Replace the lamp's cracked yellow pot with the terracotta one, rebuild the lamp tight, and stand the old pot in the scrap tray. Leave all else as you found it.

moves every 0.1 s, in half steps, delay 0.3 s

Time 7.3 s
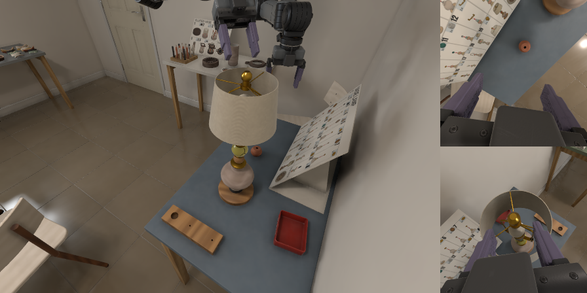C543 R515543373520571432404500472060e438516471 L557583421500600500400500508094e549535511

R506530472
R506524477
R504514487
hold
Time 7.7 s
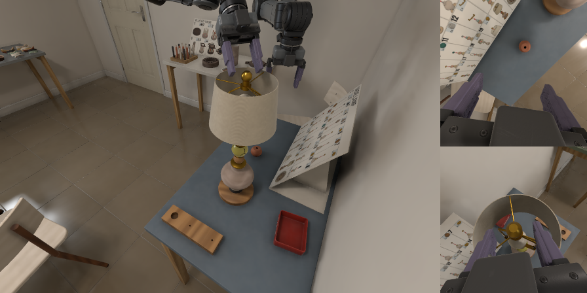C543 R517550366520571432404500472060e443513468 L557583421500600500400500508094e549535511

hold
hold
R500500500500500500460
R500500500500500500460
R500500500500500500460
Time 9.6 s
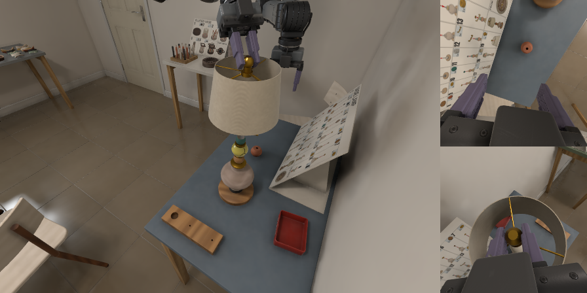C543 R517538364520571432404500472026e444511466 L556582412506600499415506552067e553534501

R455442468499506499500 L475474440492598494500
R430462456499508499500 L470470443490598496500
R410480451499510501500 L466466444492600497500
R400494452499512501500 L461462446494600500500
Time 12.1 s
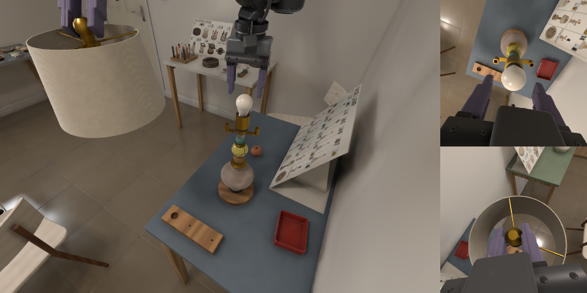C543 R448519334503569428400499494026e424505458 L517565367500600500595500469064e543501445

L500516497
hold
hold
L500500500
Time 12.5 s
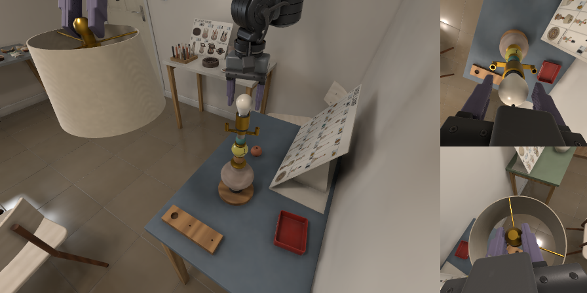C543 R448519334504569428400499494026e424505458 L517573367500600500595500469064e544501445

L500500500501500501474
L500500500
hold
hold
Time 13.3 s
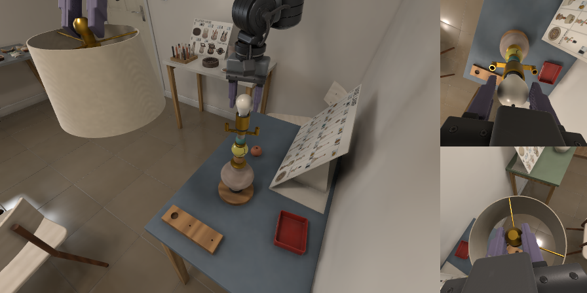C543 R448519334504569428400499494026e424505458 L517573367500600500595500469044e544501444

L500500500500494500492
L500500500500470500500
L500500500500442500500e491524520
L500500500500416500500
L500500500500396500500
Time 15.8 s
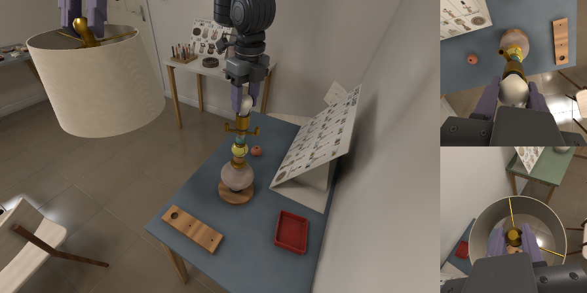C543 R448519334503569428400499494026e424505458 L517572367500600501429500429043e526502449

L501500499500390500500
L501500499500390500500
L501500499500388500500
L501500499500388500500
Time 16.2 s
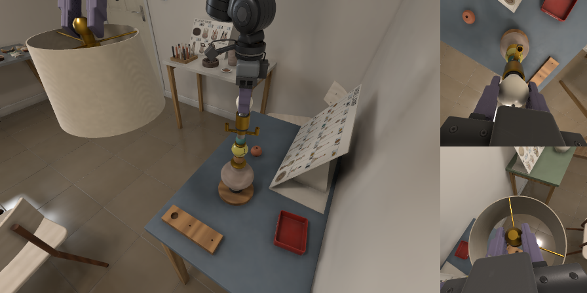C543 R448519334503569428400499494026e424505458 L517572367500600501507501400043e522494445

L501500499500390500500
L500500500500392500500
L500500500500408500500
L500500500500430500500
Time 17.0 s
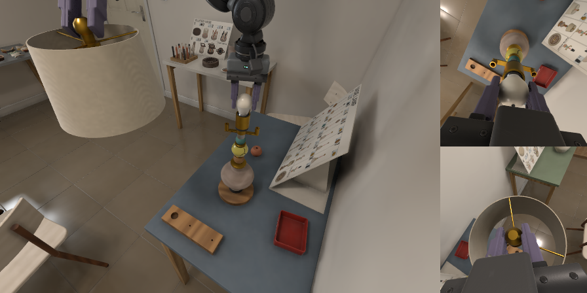C543 R448519334504569428400499494026e424505458 L517572367500600500599500489043e521486440

hold
hold
hold
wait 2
L501498499500506500500
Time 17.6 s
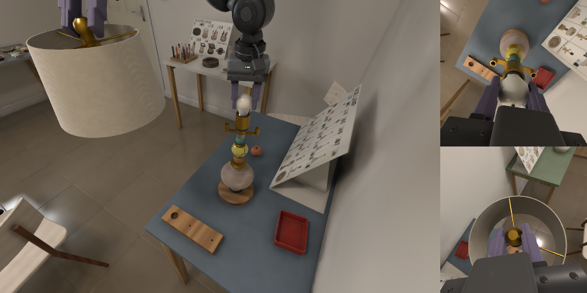C543 R448519334504569428400499494026e424505458 L517572367500600500599500489052e521486440

L501498499500530500500
L500500500500556500500
L500500500500582500500e498518510
L500500500500602500500
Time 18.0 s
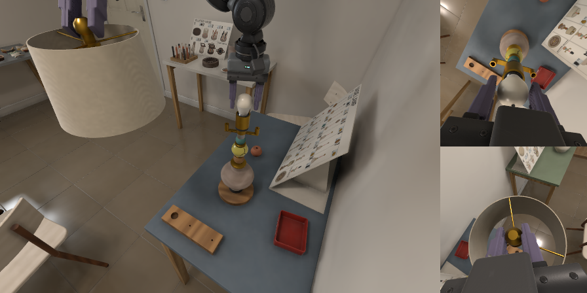C543 R448519334504569428400499494026e424505458 L517572367500600500598500479053e521486440

L500502500500610500500
L499500499500612500500
L500500500500612500500
L500500500499612501500
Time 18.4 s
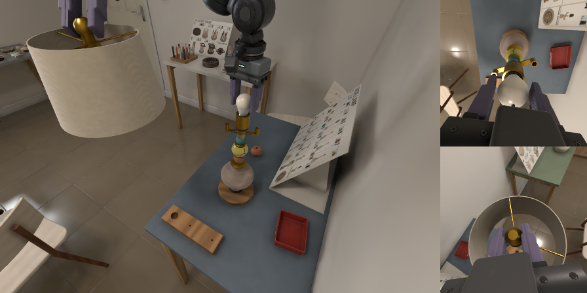C543 R448519334504569428400499494026e424505458 L517572367500600500559500420053e521490443

L500500500499610501500e511536520
L500500500500610500500
L500502500500610500500
L499500499500610500500
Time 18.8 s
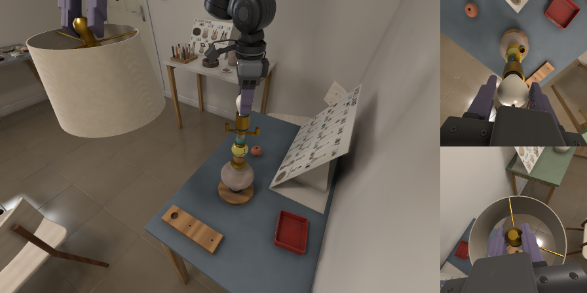C543 R448519334504569428400499494026e424505458 L517572367500600500478500402053e522496446

L500500500500612500500
L500500500500612500500
L500500500500610500500
L500500500499610501500
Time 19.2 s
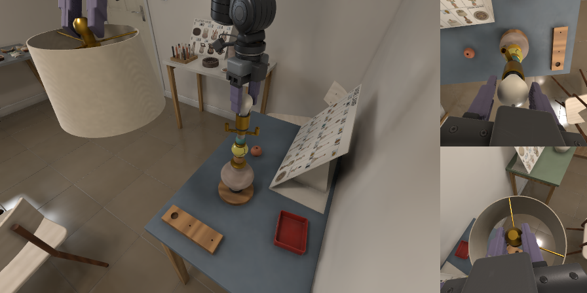C543 R448519334504569428400499494026e424505458 L517572367500600500407500462053e526503450

L501500499500610503500
L500500500500610500500
L500500497500608500500
L500502500500610500500
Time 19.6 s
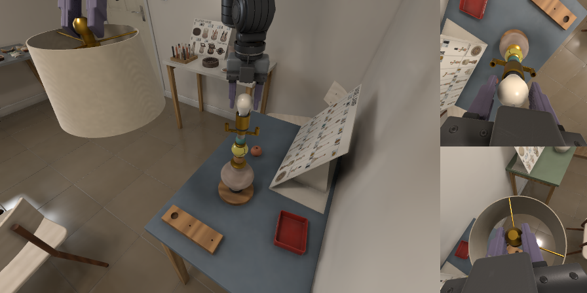C543 R448519334504569428400499494026e424505458 L517572367500600500406500535053e532509454

L501500499499610501500
L500500500500610503500
L497500500500610500500
L499498499500610500500
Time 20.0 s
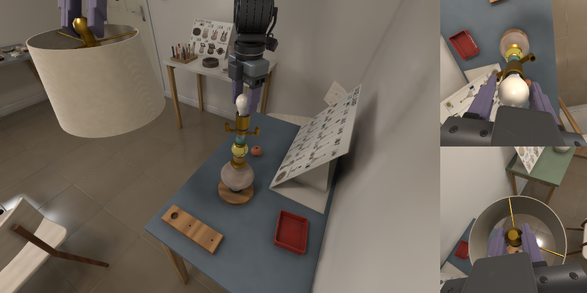C543 R448519334504569428400499494026e424505458 L517572367500600500464500593053e536511455

L500500500500610500500
L501500499499610501500
L500500500501610501500
L500498500501610501500e510482482
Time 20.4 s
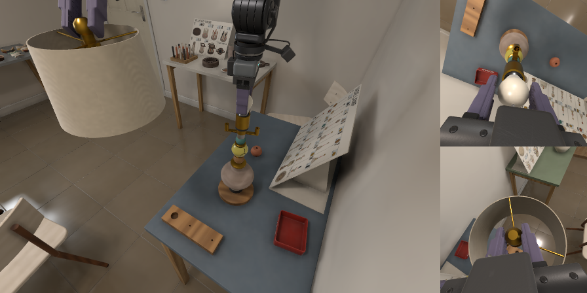C543 R448519334504569428400499494026e424505458 L517572367500600500547500588053e539510453

L499498499499610501500
L500500500499608501500
L500500500500592500500
L500500500500570500500
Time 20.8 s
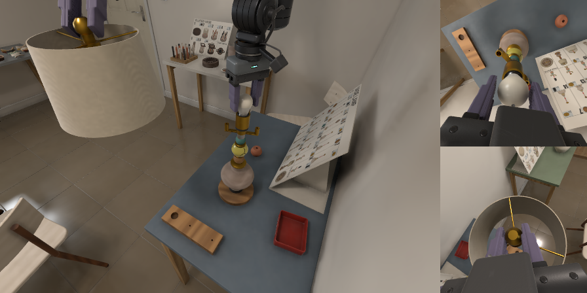C543 R448519334504569428400499494026e424505458 L517572367500600500597500523053e541507450

L500500500501538501500
hold
L499498499500500500500
hold
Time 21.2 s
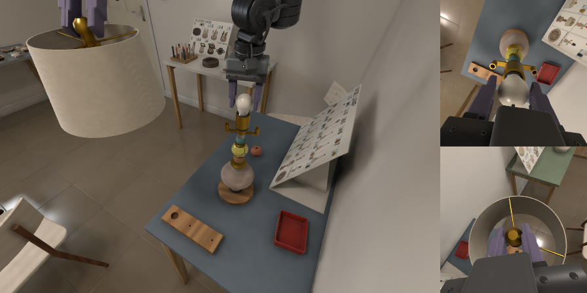C543 R448519334504569428400499494026e424505458 L517572367500600500595500470053e544502445

L500502500500500500484
hold
hold
hold
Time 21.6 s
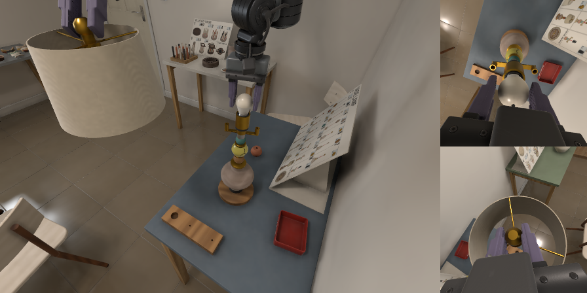C543 R448519334504569428400499494026e424505458 L517572367500600500595500469053e544502445

hold
hold
L500498500500494500500
L500498500500472500500
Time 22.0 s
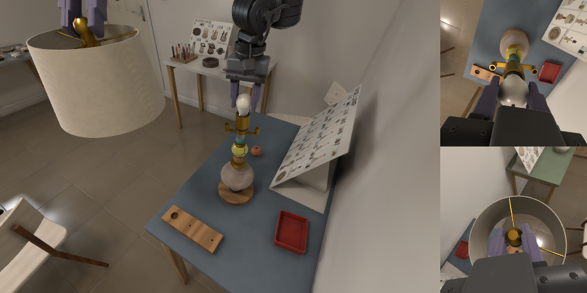C543 R448519334504569428400499494026e424505458 L517572367500600500595500469043e544502445

L500498500500444500492
L499498499500416500500e487528524
L499498499500398500500
L500498500500390500500
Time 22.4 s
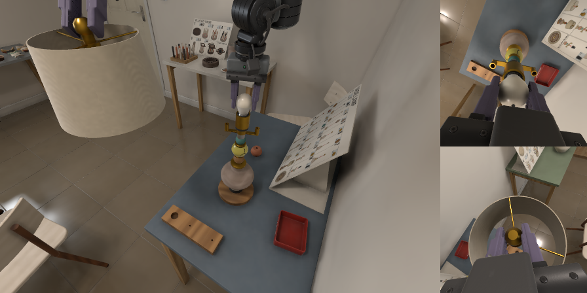C543 R448519334504569428400499494026e424505458 L517572367500600500600500491043e543504447

L500498500500388500500
L500498500500388500500
L500498500500390500500
L500498500500390500500
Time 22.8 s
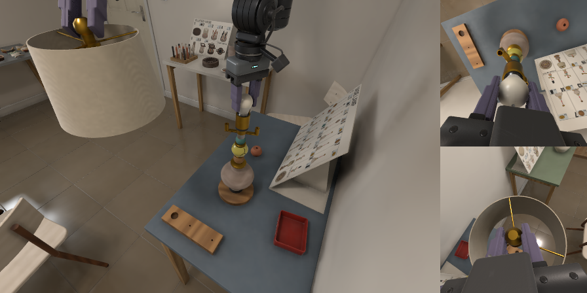C543 R448519334504569428400499494026e424505458 L517572367500600500574500567043e540509452

L500498500501390501500
L500498500501390501500
L500498500500390500500
L500498500501390499500
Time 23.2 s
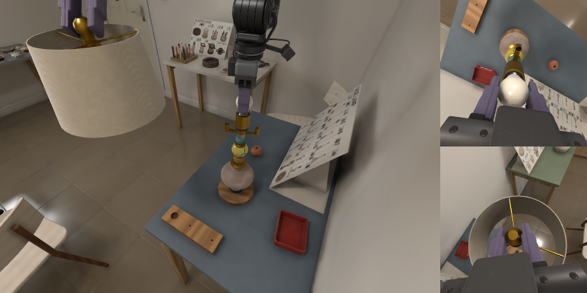C543 R448519334504569428400499494026e424505458 L517572367500600500499500600043e537512455

L500498500503388500500
L500498500501388501500e479484490
L500498500500390500500
L500498500500390500500
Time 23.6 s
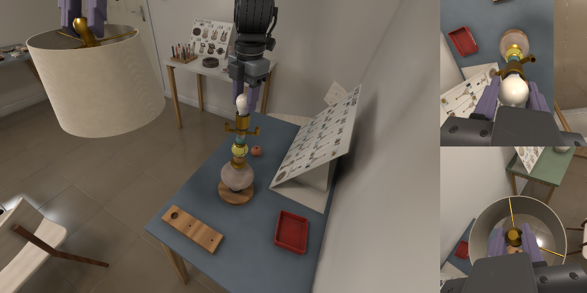C543 R448519334503569428400499494026e424505458 L517572367500600500424500565043e534511455

L500498500501390501500
L500498500501390501500
L500498500500390500500
L501498499500390500500
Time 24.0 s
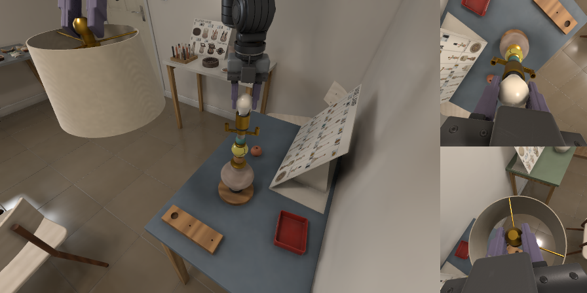C543 R448519334503569428400499494026e424505458 L517572367500600500401500485043e530507452

L501498499500390500500
L500498500500388500500
L500498500500388500500
L500498500500390500500
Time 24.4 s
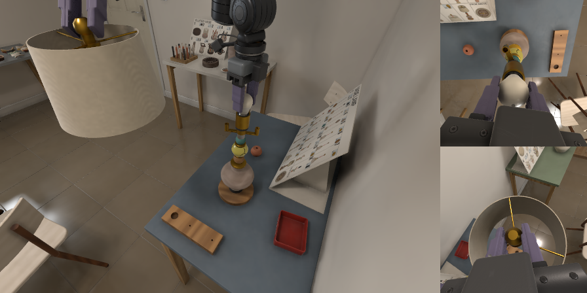C543 R448519334503569428400499494026e424505458 L517572367500600500445500416043e524499448

L501498499500390500500
L501498499500388500500
L501498499500390500500
L501498499500390500500
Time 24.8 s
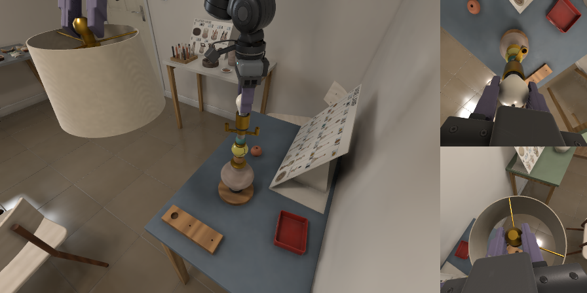C543 R448519334503569428400499494026e424505458 L517572367500600500538500407043e521492444

L500498500500392500500
L500498500500408500500
L501498499500428500500
L501498499500460500500
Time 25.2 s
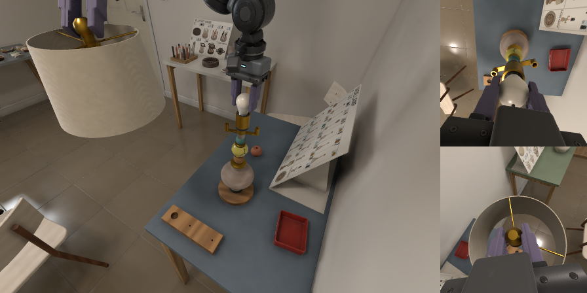C543 R448519334504569428400499494026e424505458 L517572367500600500590500456043e521487441

L501498499500488500500
hold
hold
L501498499500500500510
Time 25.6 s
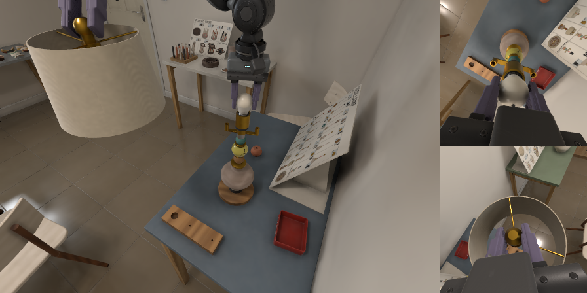C543 R448519334504569428400499494026e424505458 L517572367500600500599500489043e521486440

hold
hold
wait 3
L499502501500516500500
L499502501500542500500
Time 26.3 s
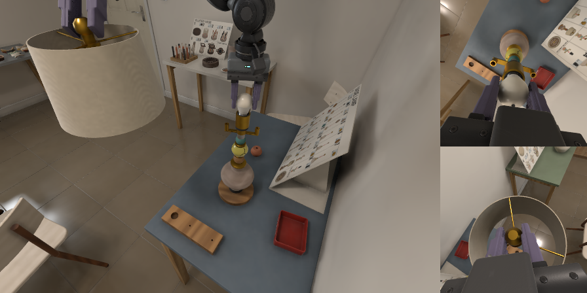C543 R448519334504569428400499494026e424505458 L517572367500600500599500489053e521485440

L497500500500570500500
L499498499500594500500e498520510
L500500500500608500500
L500502503500612500500
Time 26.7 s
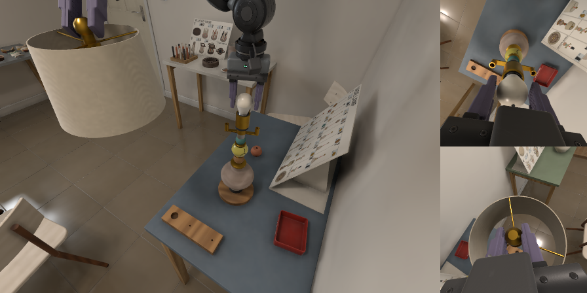C543 R448519334504569428400499494026e424505458 L517572367500600500595500467053e521486441

L501500499500612500500
L501500499500612500500
L500500500500610500500
L497500500500610500500e512532519
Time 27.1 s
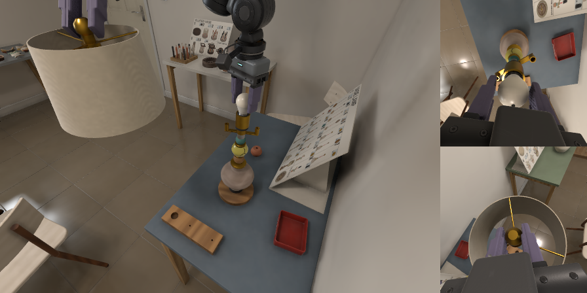C543 R448519334504569428400499494026e424506458 L517572367500600500541500409053e521492443

L500500500500612500500
L501502501501612501500
L500502500501610501500
L499500499499610501500
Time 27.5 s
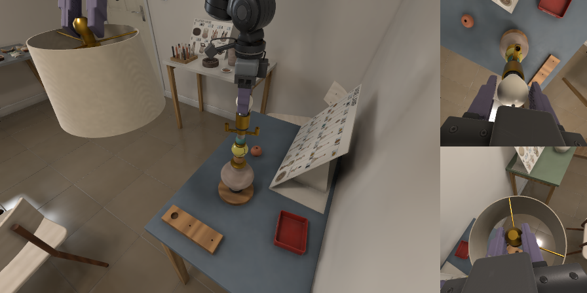C543 R448519334504569428400499494026e424505458 L517572367500600500458500409053e524498447

L499500499499610501500
L500500500500610500500
L501498499500610500500
L500500500499612501500
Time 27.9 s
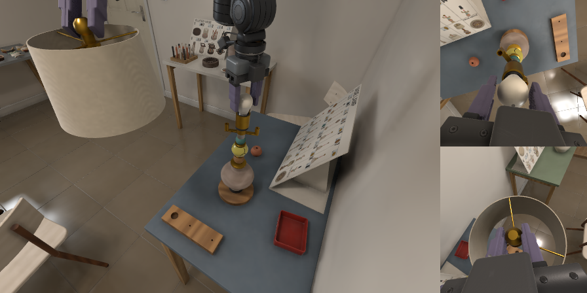C543 R448519334504569428400499494026e424505458 L517572367500600500404500472053e529505451

L500500500499610501500
L500500500500610500500
L500500497500610500500
L501500499501610501500
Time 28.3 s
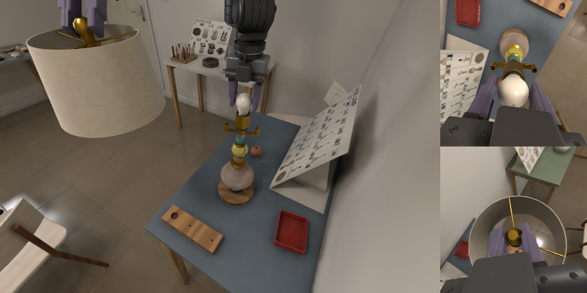C543 R448519334504569428400499494026e424505458 L517572367500600500416500554053e534510455

L500500500501610501500
L499500499499610501500
L500500500499610501500
L500500500500610500500
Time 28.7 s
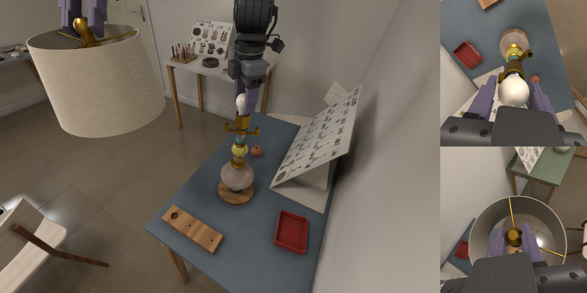C543 R448519334504569428400499494026e424505458 L517572367500600501485499599053e537511455

L499498499500610500500e509492489
L499498499500610500500
L500500500501610501500
L501500499501610501500
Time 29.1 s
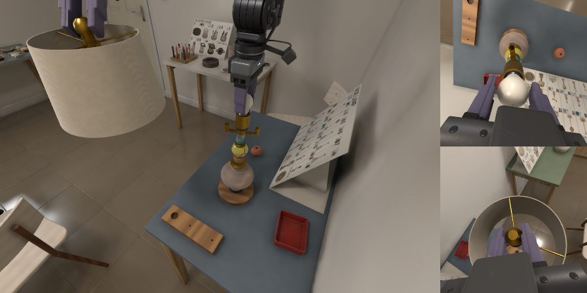C543 R448519334504569428400499494026e424505458 L517572367500600500565500576053e539510453

L500500500499600501500
L499500501499582501500
L500500500501554501500
L500498497501524501500
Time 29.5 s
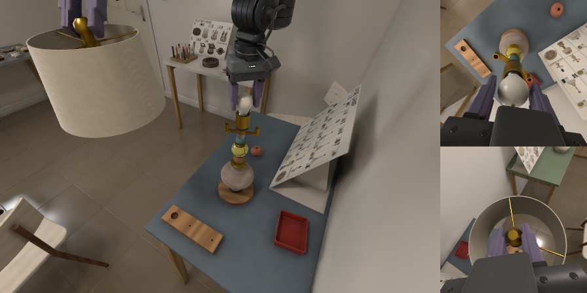C543 R448519334504569428400499494026e424505458 L517572367500600500600500503053e542505448

L500500500500504500500
hold
hold
L499498499500500500484
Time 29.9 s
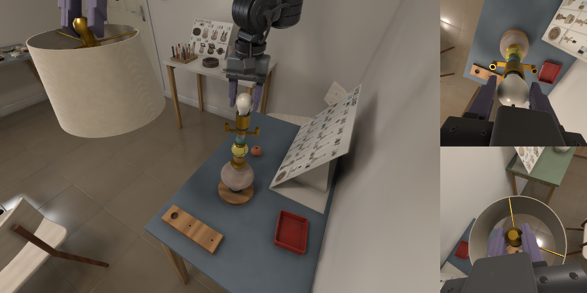C543 R448519334504569428400499494026e424505458 L517572367499600500595501469053e544502445

hold
L500500500
hold
hold
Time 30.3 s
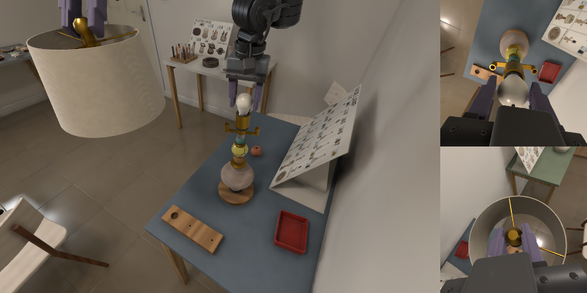C543 R448519334504569428400499494026e424505458 L517572367500600500595500469053e543502445

hold
L500500500500484500493
L500500500500458500500e493518515
L500500500500428500500
L500500500500404500500
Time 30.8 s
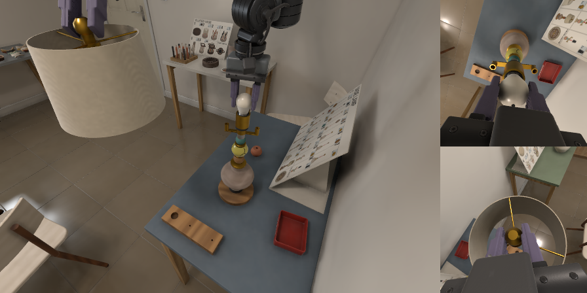C543 R448519334504569428400499494026e424505458 L517572367500600500596500471043e543503446

L500500500500394500500
L500500500500390500500
L500500500500388500500
L500500500501388501500
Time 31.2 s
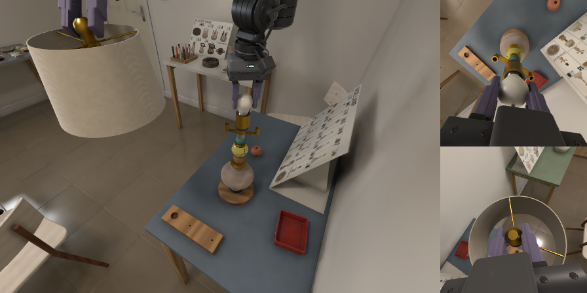C543 R448519334504569428400499494026e424505458 L517572367500600500595500530043e541508451

L500500500501390501500
L500500500501390499500
L500500500501390499500
L500500500501390501500
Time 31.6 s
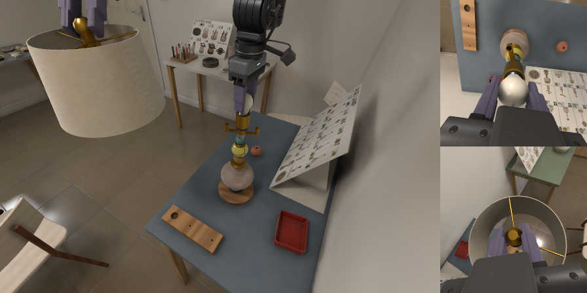C543 R448519334504569428400499494026e424505458 L517572367499600500540500592043e538511454

L500500500501390501500
L500500500501388501500
L499500499501388501500e479484490
L499500499501390501500
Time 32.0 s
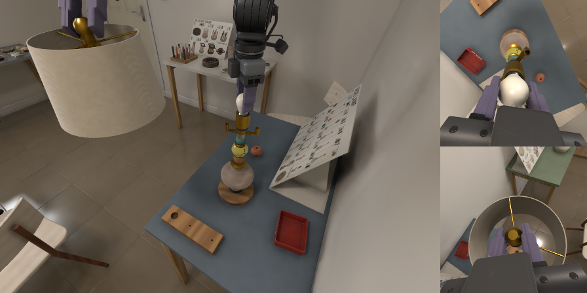C543 R448519334504569428400499494026e424505458 L517572367500600500449500586043e536512455

L500500500501390501500
L500500500501390501500
L499500499501390501500
L499500499500390500500
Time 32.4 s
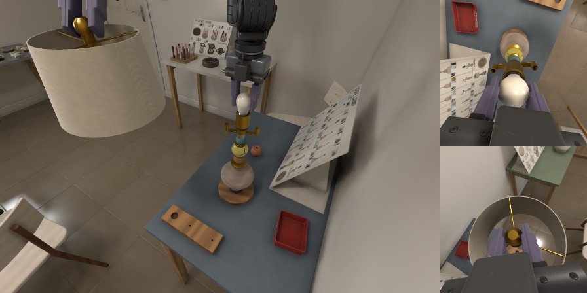C543 R448519334503569428400499494026e424505458 L517572367500600500402500517043e531508453

L501500499499388501500
L501500499499388501500
L501500499500390500500
L501500499499390501500
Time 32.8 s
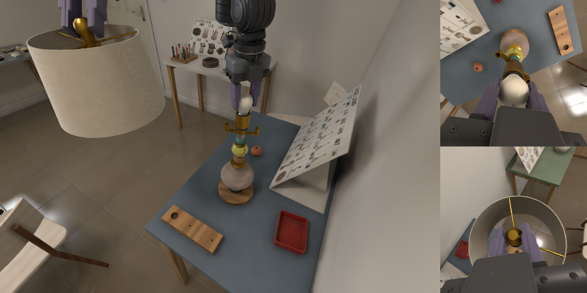C543 R448519334503569428400499494026e424505458 L517572367500600500416500446043e526502449

L501500499499388501500
L501500499500390500500
L501500499500390500500
L501500499500388500500
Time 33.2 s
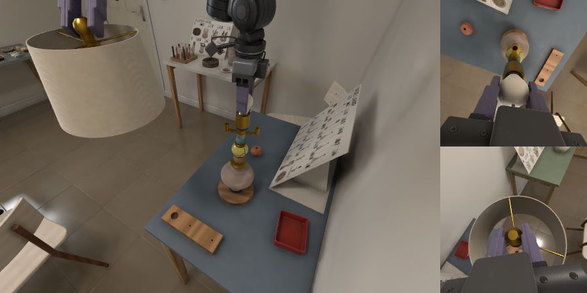C543 R448519334503569428400499494026e424505458 L517572367500600500486500401043e522494445

L501500499500390500500
L501500499500390500500
L501500499500398500500
L500500500500416500500
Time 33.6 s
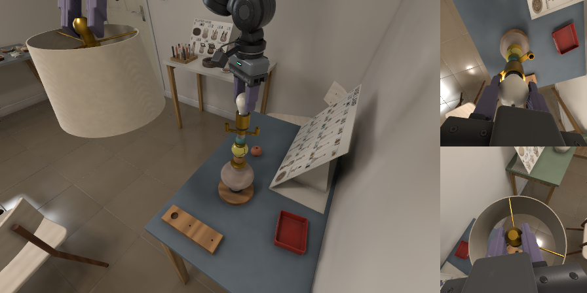C543 R448519334503569428400499494026e424505458 L517571367500600501565501424043e521488442

L500498500499446499500
L500494500499476499500
L500492500
hold
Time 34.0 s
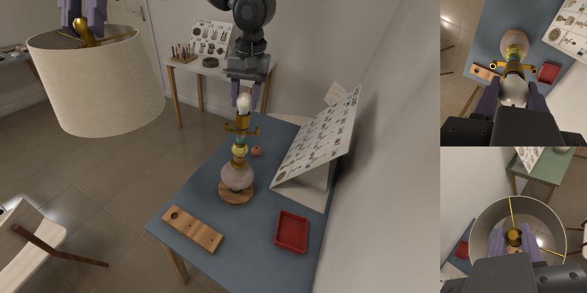C543 R448519334504569428400499494026e424505458 L517571367499600500599501483043e521486440

hold
hold
hold
hold
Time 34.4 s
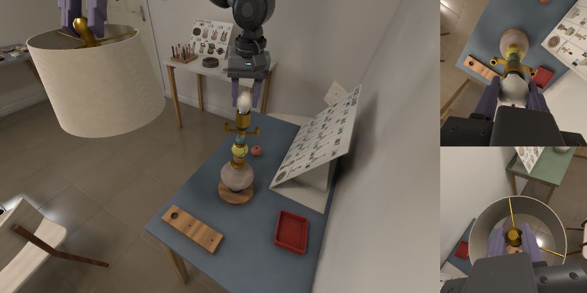C543 R448519334504569428400499494026e424505458 L517571367500600500599500489043e520486441

L500498497
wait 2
L506474497500508500500
L516452496500520500500
L541456494500542500500
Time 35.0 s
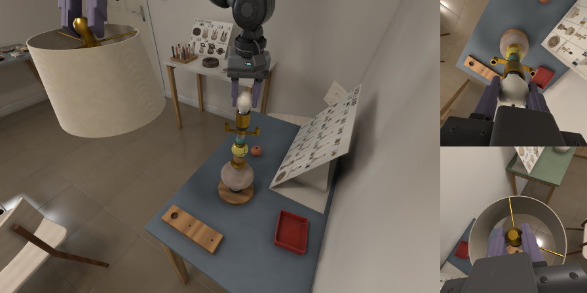C543 R448519334504569428400499494026e424505458 L517571367500600500599500489043e520485440

L569476497501562499500
L589506503501578499500
L592532509500592500500e546552513
L583556520500598500500e543568528
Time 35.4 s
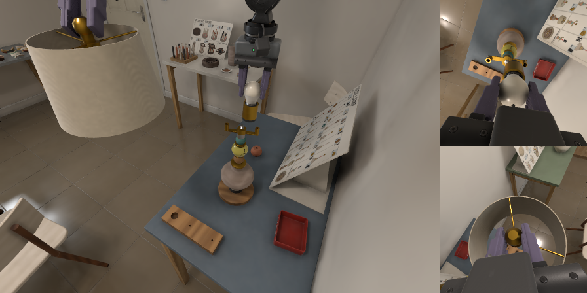C543 R448519334504569428400499494026e424505458 L526562366500600500592500460043e523486440

L567570529500602500500e536574537
L549578536500602500500e526576550
L533582543500602500500e520578561
L515586550499600501500
